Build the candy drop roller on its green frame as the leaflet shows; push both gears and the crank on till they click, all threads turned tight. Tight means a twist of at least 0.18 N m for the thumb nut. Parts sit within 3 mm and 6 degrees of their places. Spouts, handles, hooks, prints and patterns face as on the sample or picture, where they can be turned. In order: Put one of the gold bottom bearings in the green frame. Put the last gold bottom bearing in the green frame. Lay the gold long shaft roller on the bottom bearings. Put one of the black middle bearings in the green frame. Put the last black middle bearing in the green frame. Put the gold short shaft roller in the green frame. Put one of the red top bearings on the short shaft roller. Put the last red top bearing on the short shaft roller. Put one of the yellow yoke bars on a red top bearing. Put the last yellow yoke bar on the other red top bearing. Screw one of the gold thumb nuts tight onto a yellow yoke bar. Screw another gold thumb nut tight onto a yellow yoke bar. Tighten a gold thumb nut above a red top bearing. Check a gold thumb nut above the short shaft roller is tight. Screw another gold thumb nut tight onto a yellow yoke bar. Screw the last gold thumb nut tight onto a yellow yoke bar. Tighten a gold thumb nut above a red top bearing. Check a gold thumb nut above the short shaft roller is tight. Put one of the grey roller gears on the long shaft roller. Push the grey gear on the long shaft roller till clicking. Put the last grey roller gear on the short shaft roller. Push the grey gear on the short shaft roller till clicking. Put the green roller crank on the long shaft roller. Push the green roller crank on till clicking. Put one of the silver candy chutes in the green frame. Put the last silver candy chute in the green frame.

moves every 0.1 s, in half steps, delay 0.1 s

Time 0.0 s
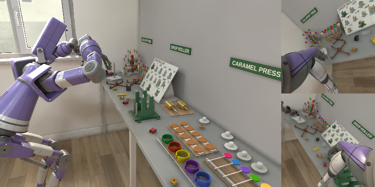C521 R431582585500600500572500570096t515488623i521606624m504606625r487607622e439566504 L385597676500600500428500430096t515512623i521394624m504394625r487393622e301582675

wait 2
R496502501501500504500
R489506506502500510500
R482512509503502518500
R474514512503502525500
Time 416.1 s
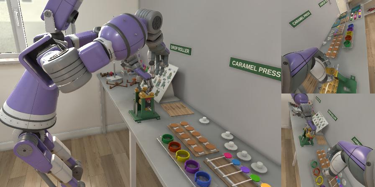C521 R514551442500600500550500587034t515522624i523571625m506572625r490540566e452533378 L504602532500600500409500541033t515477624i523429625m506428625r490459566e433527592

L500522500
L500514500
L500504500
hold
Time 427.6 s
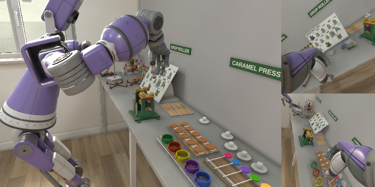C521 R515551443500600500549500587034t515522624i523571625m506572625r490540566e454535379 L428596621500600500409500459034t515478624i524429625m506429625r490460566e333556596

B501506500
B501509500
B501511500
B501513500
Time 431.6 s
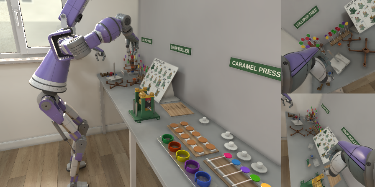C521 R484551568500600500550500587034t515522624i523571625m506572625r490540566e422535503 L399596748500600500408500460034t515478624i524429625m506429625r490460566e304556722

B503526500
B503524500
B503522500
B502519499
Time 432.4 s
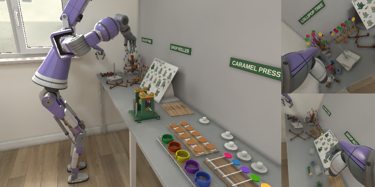C521 R480551585500600500550500587034t515522624i523571625m506572625r490540566e418535521 L395596765500600500408500460034t515478624i524429625m506429625r490460566e300556740

B501508500
B501505500
hold
hold
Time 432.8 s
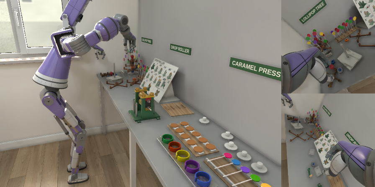C521 R479551587500600500550500587034t515522624i523571625m506572625r490540566e417535524 L395596768500600500408500460034t515478624i524429625m506429625r490460566e299556744

hold
hold
hold
L508518505t500501500i500498500m500499500
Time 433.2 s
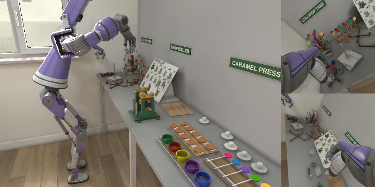C521 R479551587500600500550500587034t515522624i523571625m506572625r490540566e417535524 L395596767500600500408500460034t515478624i524429625m506429625r490460566e300556744

L520540507t500507500i500493500m500493500
L533568515t500512500i500488500m500488500
L544588520t500511500i500489500m500489500
L550602524500498500500i500494500e564456546
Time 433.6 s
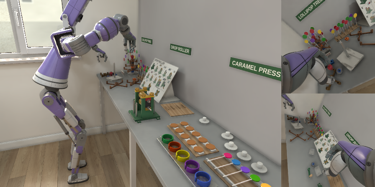C521 R479551587500600500550500587034t515522624i523571625m506572625r490540566e417535524 L400606769500600500408500460052t515486624i524420626m506419626r490460566e303554746

L552606525e586446553
L548606520e596454552
L540598515
L524580508
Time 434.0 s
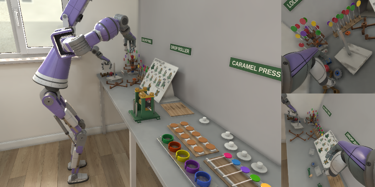C521 R479552587500600500550500587034t515522624i523571625m506572625r490540566e417535524 L410627774499600500409499459060t515491624i524416625m506416625r490460566e319545756

L510552505501500497500
L500526500
hold
L500502500
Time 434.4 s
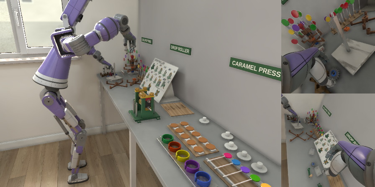C521 R479551587500600500550500587034t515522624i523571625m506572625r490540566e417535524 L412637775500600500409500460060t515491624i524416625m506416625r490460566e329544759

hold
hold
L499520503
L499540503
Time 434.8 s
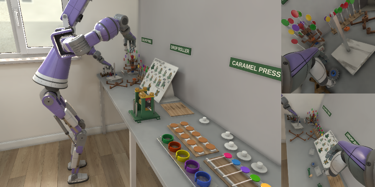C521 R479551587500600500550500587034t515522624i523571625m506572625r490540566e417535524 L412637775500600500409500459060t515491624i524416625m506416625r490460566e329544759

L498548501
L500540500
L499522498
hold
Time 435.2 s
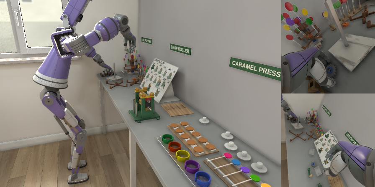C521 R479552587500600500550500587034t515522624i523571625m506572625r490540566e417535524 L412646775500600500409500459060t515491624i524416625m506416625r490460566e335546760

L500500500
hold
Lt500496500i500503500m500503500
Lt500494500i500505500m500505500
Lt500494500i500505500m500505500
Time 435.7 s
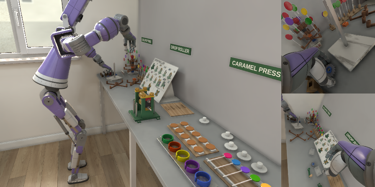C521 R479551587500600500550500587034t515522624i523571625m506572625r490540566e417535524 L412646775500600500409500460056t515489624i524418625m506417626r490460566e335546760

Lt500495500i500505500m500505500
Lt500496500i500505500m500505500
Lt500496500i500505500m500505500
Lt500496500i500506500m500505500
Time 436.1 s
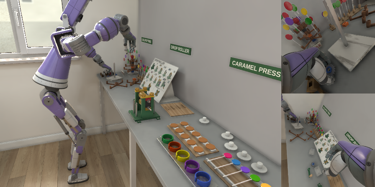C521 R479551587500600500550500587034t515522624i523571625m506572625r490540566e417535524 L412646775500600500409500460044t515483624i524424626m506424626r490460566e335546760

Lt500501500i500506500m500505500
Li500501500m500505500
Lt500493499i499504499m500503499
Lt502476495i499510498m500508497r500499498
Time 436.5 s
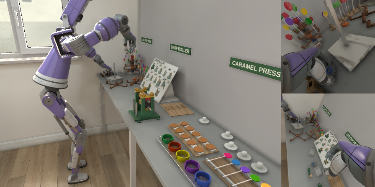C521 R479551587500600500550500587034t515522624i523571625m506572625r490540566e417535524 L412646775500600500409500459040t515484624i524428626m506429626r490460566e335546760

Lt503463488i498517495m500514494r500500497
Lt504461486i498520494m500517493r500500497
Lt504461486i497522494m499519493r500500497
Lt503469491i497518495m499515495r500500497
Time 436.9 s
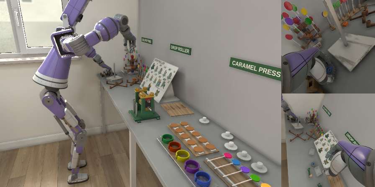C521 R479551587500600500550500587034t515522624i523571625m506572625r490540566e417535524 L412646775500600500409500459035t515479624i525429625m507429625r490460563e335546760

Lt502473493i498516496m499513496r500500497
Lt502472492r500499497
L500496500r500499497
L500480500
